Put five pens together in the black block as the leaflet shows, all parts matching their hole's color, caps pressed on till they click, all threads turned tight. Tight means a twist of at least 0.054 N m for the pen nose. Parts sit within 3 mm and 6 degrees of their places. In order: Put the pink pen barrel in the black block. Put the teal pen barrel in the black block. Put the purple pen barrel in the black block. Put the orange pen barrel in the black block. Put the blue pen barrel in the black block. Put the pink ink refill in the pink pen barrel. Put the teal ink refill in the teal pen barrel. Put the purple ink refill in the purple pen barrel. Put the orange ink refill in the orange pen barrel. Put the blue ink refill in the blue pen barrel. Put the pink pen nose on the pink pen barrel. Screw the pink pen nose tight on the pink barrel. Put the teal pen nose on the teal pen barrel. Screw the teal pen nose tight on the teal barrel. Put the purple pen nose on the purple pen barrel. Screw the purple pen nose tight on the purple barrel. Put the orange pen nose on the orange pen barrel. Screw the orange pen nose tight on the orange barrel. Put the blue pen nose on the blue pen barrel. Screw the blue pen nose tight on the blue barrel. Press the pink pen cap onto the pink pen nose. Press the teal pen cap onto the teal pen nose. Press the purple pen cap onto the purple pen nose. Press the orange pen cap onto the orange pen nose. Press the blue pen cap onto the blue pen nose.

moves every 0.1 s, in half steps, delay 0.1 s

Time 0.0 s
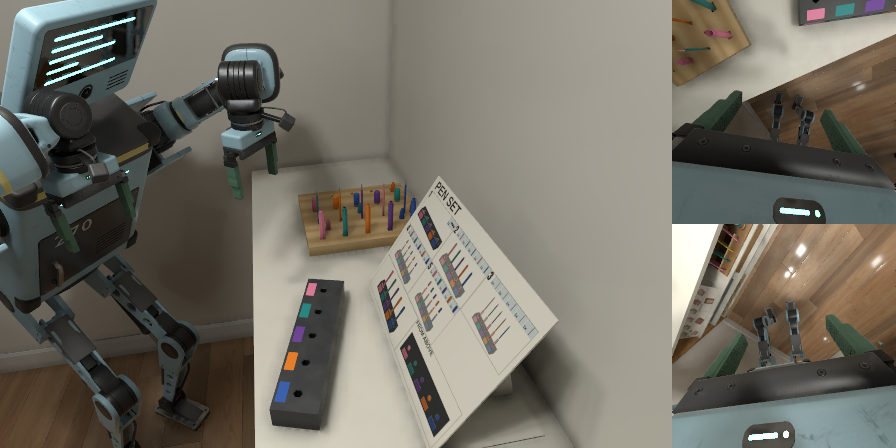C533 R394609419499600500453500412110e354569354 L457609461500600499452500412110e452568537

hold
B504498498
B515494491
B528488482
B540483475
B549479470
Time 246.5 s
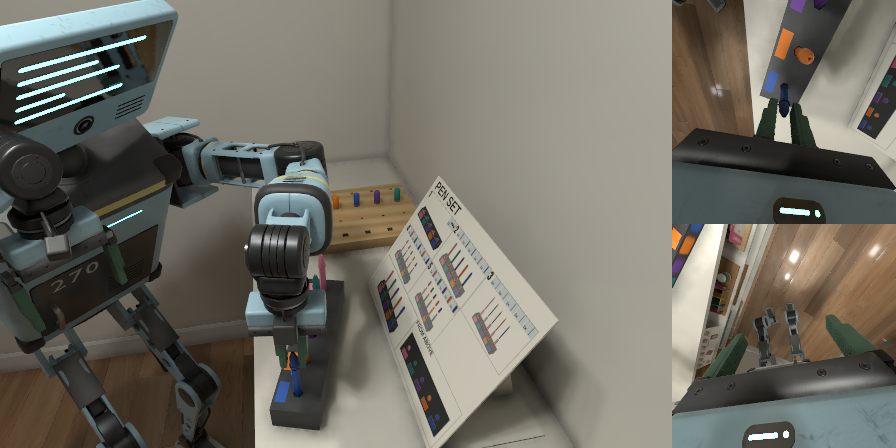C533 R406609373499600500438500421110e357570316 L481640369500600499598500520019e482594446

L500500500500392500500
L500502500500390500500
L500500500500390500500
L500500500500392500500
L500500500500392500500
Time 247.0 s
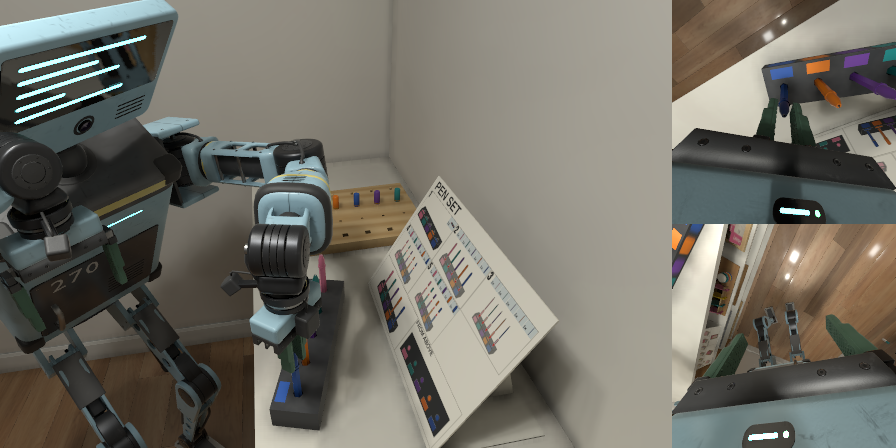C533 R406609373499600500438500421110e357570316 L481640369500600499533501594019e483593447

Re500500500 L500500500500390500500e498488501
L500500500500390500500
L500498500502392499500
L500500500500392500500
L500500500500392500500
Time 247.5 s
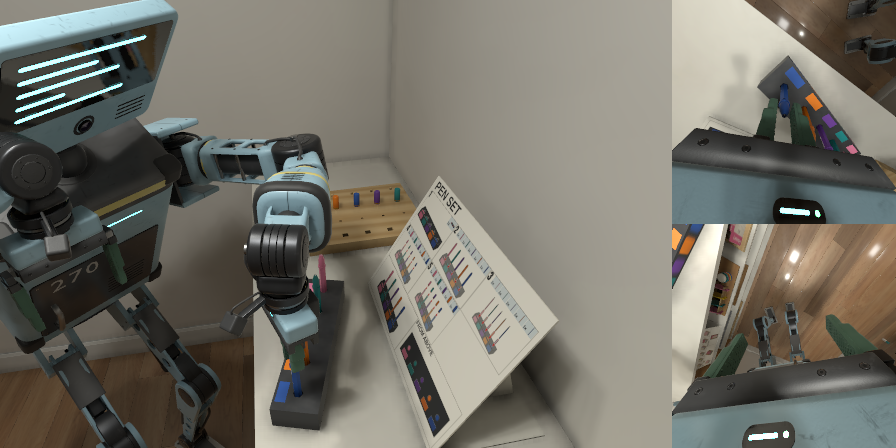C533 R406609373499600500438500421110e356570316 L481640369500600499436501577019e482591447

L500500500500398500500
L500500500500436500500
L500500500500478500500
hold
L500500500
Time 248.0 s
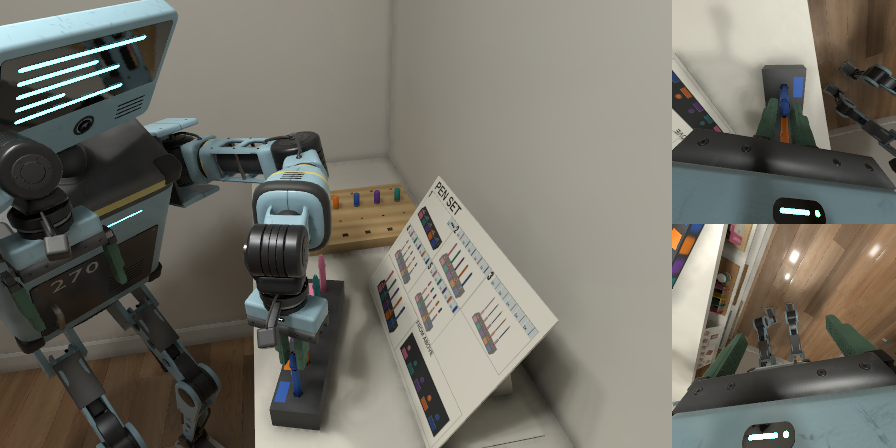C533 R406609373499600500438500421110e356570316 L481640369500600499407500538019e482590447

L500500500500508500481
L500500500500546500500
L500500500500586500500
L500500500500604500500
L500500500500608500500
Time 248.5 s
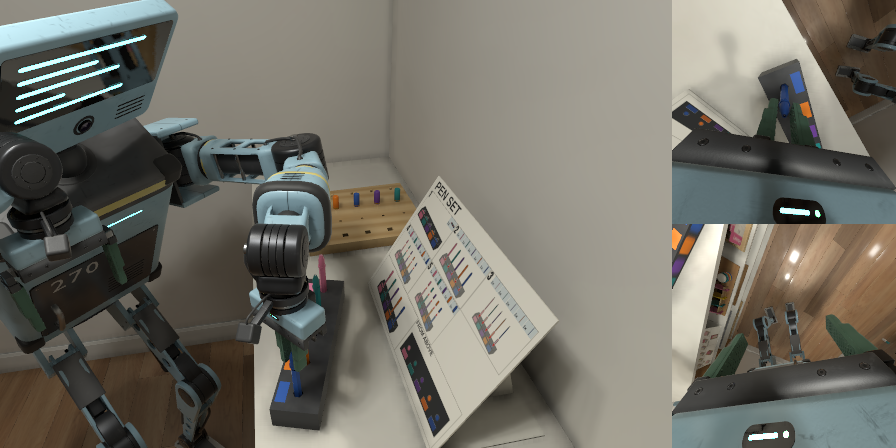C533 R406609373499600500438500421110e357570316 L481640369500600499440501580012e482591447

L500502500500610500500
L500502500500610500500
L500502500500608500500
L500502500500608500500e501498502
L500502500500610500500
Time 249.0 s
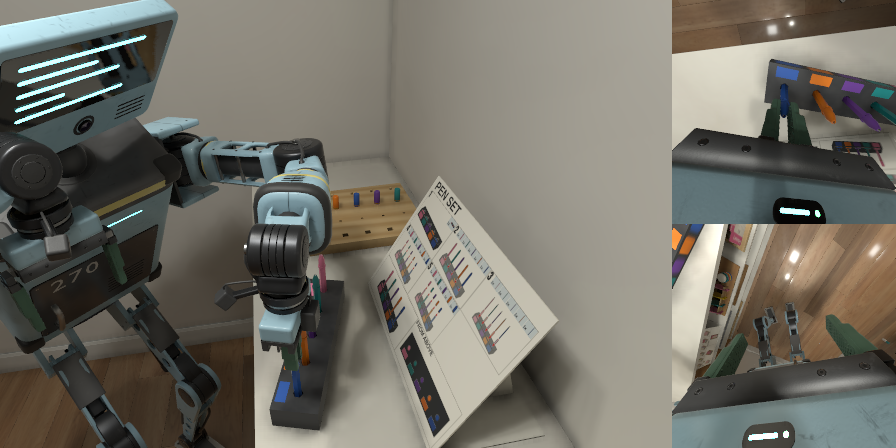C533 R406609373499600500438500421110e357570316 L480640369500600499538501593012e483593447

L500502500500610500500
L500502500500608500500
L500502500500608500500
L500502500500608500500
L500502500500608500500
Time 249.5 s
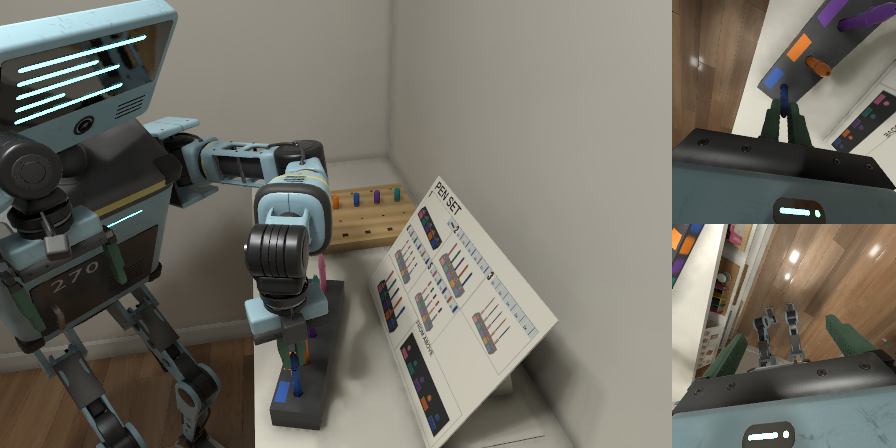C533 R406609373499600500438500421110e357570316 L480641370500600499599500516012e483594447

L500502500500610500500
L500502500500610500500
L500502500500608500500
L500502500500608500500
L500502500500610500500
